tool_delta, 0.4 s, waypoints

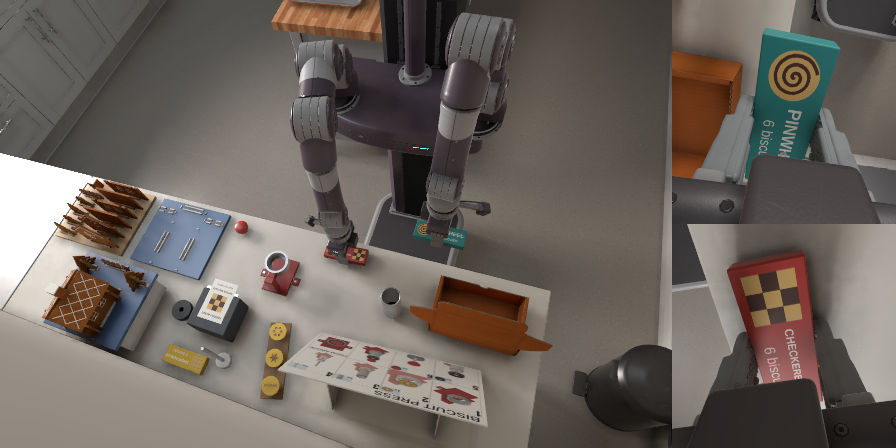R -157 1181 550, 0 100 0, -29 0 -96, 46. L 100 1017 509, 0 100 0, 34 0 94, 46. Base. Camera 2050, -14 87 48, 99 16 0

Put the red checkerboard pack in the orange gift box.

R486492420500500500498 L500500500500500500497 B500500500
